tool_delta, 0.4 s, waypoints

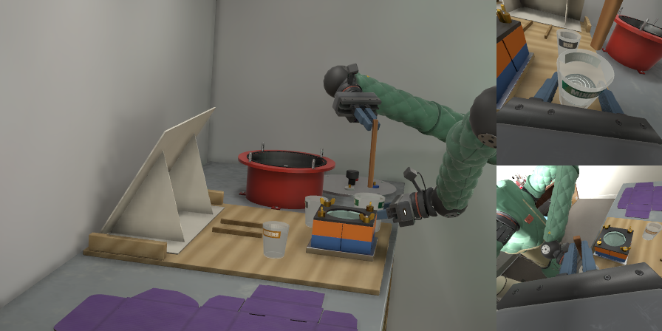R 325 303 2015, 32 39 -86, -94 1 -35, 11. L 329 525 1994, -89 32 31, 33 0 94, 68. Base. Camera 576, 1 21 98, 100 -7 0

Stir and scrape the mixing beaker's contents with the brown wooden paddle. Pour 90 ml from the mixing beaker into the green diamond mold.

R493498504503503498489 L500500500500499500496 B500501500
